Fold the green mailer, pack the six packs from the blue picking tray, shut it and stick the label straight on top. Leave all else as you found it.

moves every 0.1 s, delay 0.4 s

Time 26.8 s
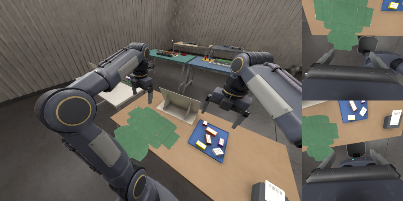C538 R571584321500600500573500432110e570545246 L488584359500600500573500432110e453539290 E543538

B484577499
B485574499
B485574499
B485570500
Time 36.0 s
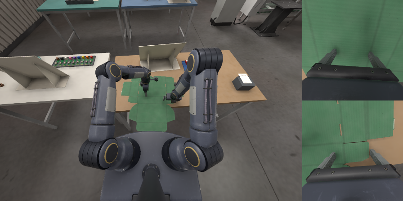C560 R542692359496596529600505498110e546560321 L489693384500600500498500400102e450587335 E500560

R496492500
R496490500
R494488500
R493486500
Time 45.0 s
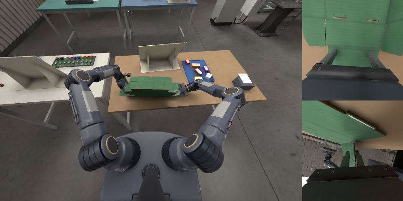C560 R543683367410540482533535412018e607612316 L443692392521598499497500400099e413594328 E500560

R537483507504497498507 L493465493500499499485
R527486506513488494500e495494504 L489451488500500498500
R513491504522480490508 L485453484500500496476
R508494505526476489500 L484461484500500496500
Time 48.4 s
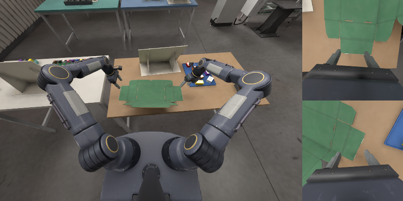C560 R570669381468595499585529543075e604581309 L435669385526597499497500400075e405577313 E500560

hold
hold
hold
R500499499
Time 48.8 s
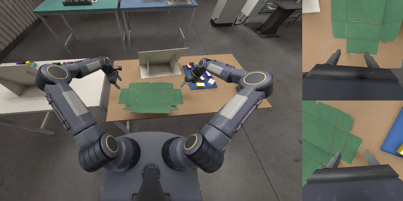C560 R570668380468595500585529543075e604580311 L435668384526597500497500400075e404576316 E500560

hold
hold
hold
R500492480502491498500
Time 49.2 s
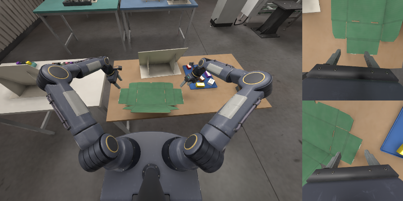C560 R570669381468595499585529543075e604580311 L435668384526597499497500400075e405576316 E500560

R498486461503481495500 L503500500500500500503
R487485451505474493500 L518502503500500501500
R471492454505471492500 L536506508500500502512
R455502470505469492500 L550509512499500505500
R445510487504469492500e476502525 L555511514499499508511
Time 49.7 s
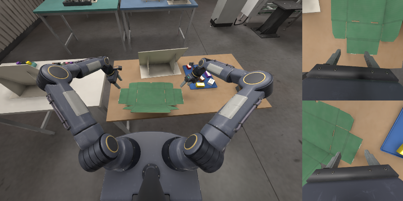C560 R570668378469595499584528547075e604579309 L435669384526597499497500400075e405576316 E500560

R440516498504469492500 L558511515499499509500
R439517501505470492500 L558511514499499509509
R439517502506470492500 L557510513499500509500
R442519503505472493500 L556511512499500509505
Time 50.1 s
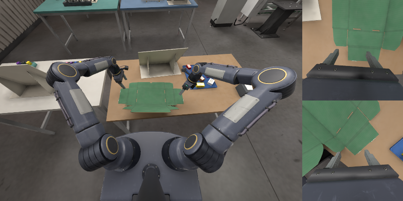C560 R559664362481598496561515578075e602567304 L448671388523597499498499400087e413578322 E500560

R448527503504479495500 L551519511499500509500
R456536501502487497500e462529528 L544528510500499507500
R470540500501494498500e473531522 L529534506500500504500
R485536500501498499500 L512532502
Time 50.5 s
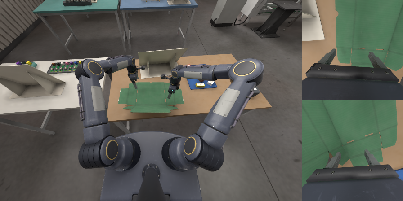C560 R534672362494600497522504597075e587571318 L472676394510599497499497400105e435583332 E500560

R495525500 L502520500501500500500
R498516499 L499508499
R500509499 L499500499
R500506499
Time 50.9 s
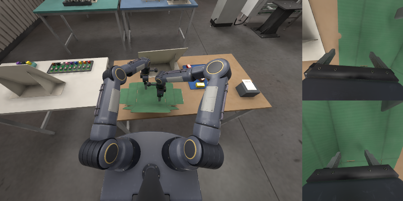C560 R516686363500600499501501600075e571582330 L489686398500600495500495400110e455597336 E500560

hold
hold
hold
hold
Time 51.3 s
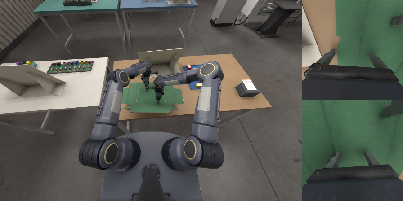C560 R515693363500600500500500600075e568586332 L490692398500600496500496400110e457601337 E500560

L500499500
hold
hold
hold
L498502498
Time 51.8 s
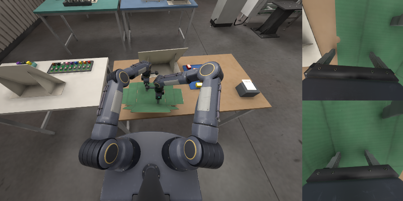C560 R515693363500600500500500600075e568586333 L490692399500600496500496400110e457601337 E500560

L498504496
L498503494
L499500493
L499499494
L500498496
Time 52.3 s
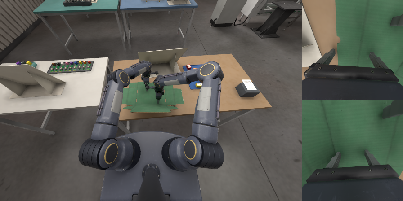C560 R515693363500600500500500600075e568586332 L490692399500600496500496400110e457601338 E500560

L500498496
hold
L500499499
L501500501
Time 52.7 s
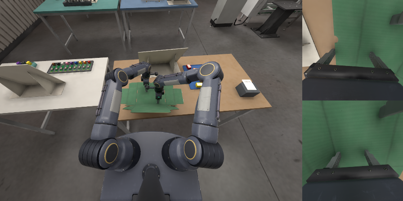C560 R515693363500600500500500600075e568586332 L490693397500600497500497400110e455599337 E500560

L501501502
L500502500
L499501496
L499500493
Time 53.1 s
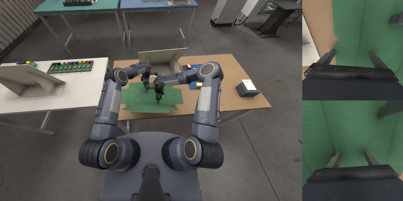C560 R515693363500600500500500600075e568586332 L489693397500600496500496400110e455599337 E500560

L500499494499500500500
L500497495
L501494495498500500500
L501491494497500500500
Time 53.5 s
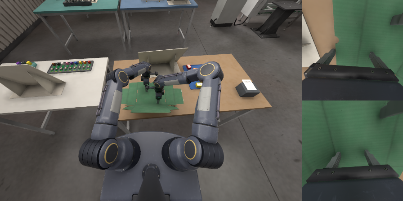C560 R515693363500600500500500600075e568586332 L490693397500600496500496400110e456600337 E500560

L501489493
L501487493
L502484491
L502482489
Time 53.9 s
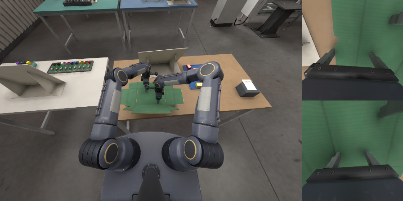C560 R515693363500600500499500600075e568586332 L489692396500600496500496400110e455598337 E500560

L502481486
L502481484
L502484481
L502487479
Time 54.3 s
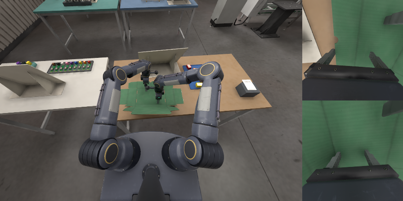C560 R515693363500600500499500600075e568586332 L489687395500600495500495400110e455595336 E500560

L502491477
L502495475
L501499474497501500500e491491496
L500501473
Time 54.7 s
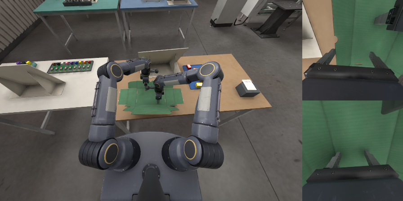C560 R515693363500600500499500600075e568586332 L489680391500600495500495400110e452586334 E500560

L500502472
L500504473
L500507475
L500510477
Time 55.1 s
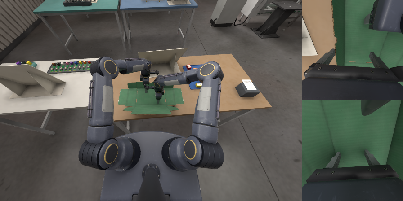C560 R515693363500600500499500600075e568586333 L490677383500600496500496400110e449578332 E500560

L500511480
L500512484
L500508490
L500503496
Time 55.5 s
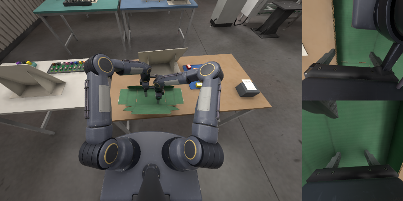C560 R515693363500600500499500600075e568586333 L490678373500600495500495400110e446573330 E500560

L500496504
L500491512
L500489522
L501492527
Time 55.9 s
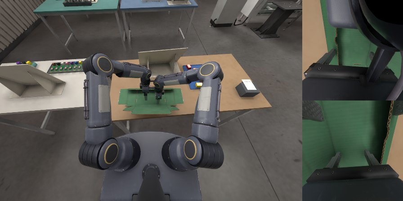C560 R515693363500600500499500600075e568586333 L490681368500600494500494400110e446572329 E500560

L500497529
L500502528
L500505524
L500506518
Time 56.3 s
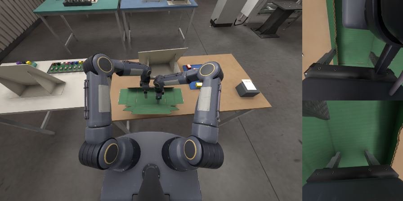C560 R515693363500600500499500600075e568586333 L490678373500600494500494400110e446574330 E500560

L500504510
hold
hold
hold
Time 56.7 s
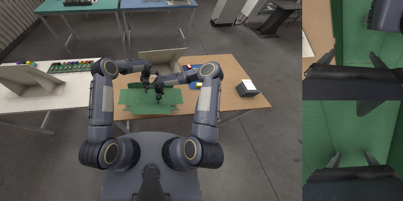C560 R515693363500600500499500600075e568586333 L490678384500600493500493400110e449581333 E500560

L489486495501500497486
L476475490501500494467
L460475482501499492500
R500503500500501501507 L451485475501499491460
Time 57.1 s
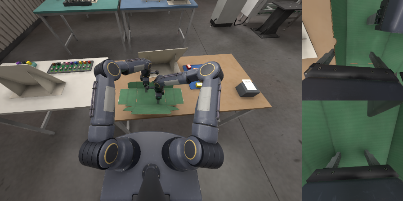C560 R515693363500600500499500600075e568586333 L490679386500600493500493400110e450584334 E500560

R498492501500501504500 L448491471501499491460
R494479504500501508526 L447492470501499491460
R481477511500500515500 L449493469501499491465
R470486517500499520513 L448494468502500492460
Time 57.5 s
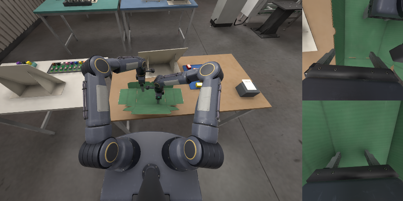C560 R515693363500600500499500600075e568586333 L481672383506600494500494400103e439575330 E500560

R473504516500499516500 L449496466501500492500
R484514511500500508500 L454498463501499491469
R493517504500500503500 L469506455501499491500
R498513500 L485514447501500491500
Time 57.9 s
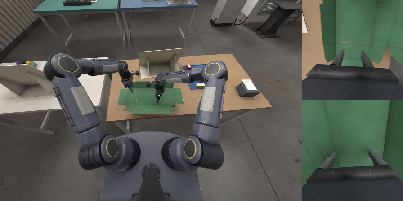C560 R511687365489599500499500600101e573585331 L460669371519598497500496400045e417566317 E500560

R501509499e501511502 L498519443501500492500
R501506499 L505522444501499493500
L513529456501499495500
L520536467500500498500
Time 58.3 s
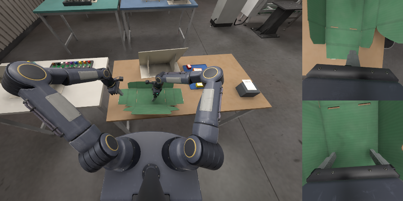C560 R503691370474597499499501600108e575594333 L442669355531595499501499400000e400562301 E500560

L523534487
L522527502
L514516507
hold
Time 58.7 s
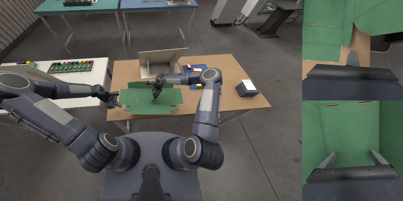C560 R503692371474597500499500600108e575596334 L443679334541591501502501400000e392564293 E500560

hold
hold
L499497508
L498494517
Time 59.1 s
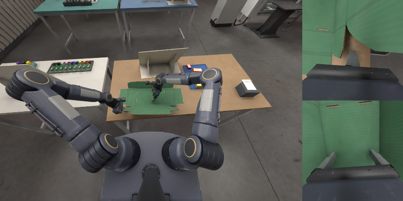C560 R503692371474597500499500600108e575596333 L451690332541591501501500400000e395571304 E500560

L498489522
L498485521
L501482523
L505482523
